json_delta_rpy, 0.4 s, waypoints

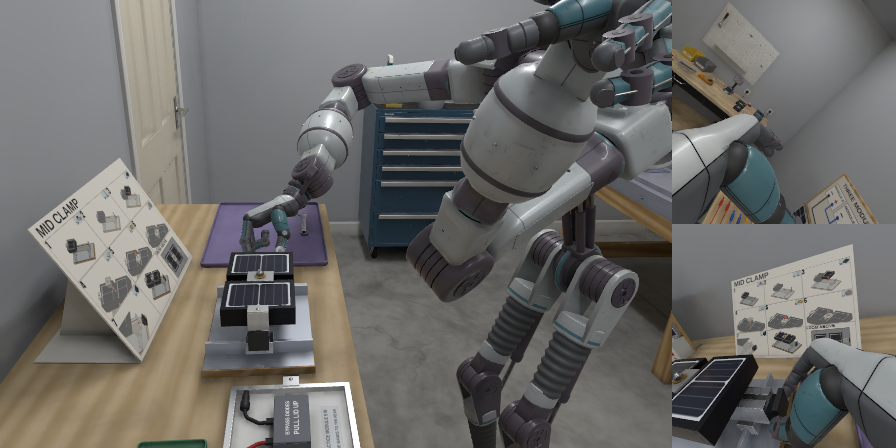R 686 -168 74, 22 68 -70, 95 -32 -1, 17, tips 22 31 153, 24 81 155, 9 56 78. L 636 526 579, 97 7 -24, 7 -100 -1, 119, tips 21 14 152, 30 -130 154, 6 -130 154. Base. Camera 941 859 612, -36 -85 -39, -93 38 3

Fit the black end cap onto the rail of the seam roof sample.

{"right": {"position": {"x": 1.3, "y": 3.5, "z": -0.4}, "grip": 0.01, "thumb": {"thumb_x": 3.1, "thumb_y": 23.1, "thumb_z": -6.1}, "index": {"index_x": 3.1, "index_y": -22.0, "index_z": -7.1}, "middle": {"middle_x": 0.0, "middle_y": 0.0, "middle_z": -0.1}}, "left": {"position": {"x": 0.8, "y": 0.5, "z": -0.3}, "thumb": {"thumb_x": -0.1, "thumb_y": -0.1, "thumb_z": 0.0}, "index": {"index_x": 0.0, "index_y": 0.1, "index_z": 0.0}, "middle": {"middle_x": 0.0, "middle_y": 0.1, "middle_z": 0.0}}, "base": {"forward": 0.1, "left": -0.1, "turn_left": 0.0}}
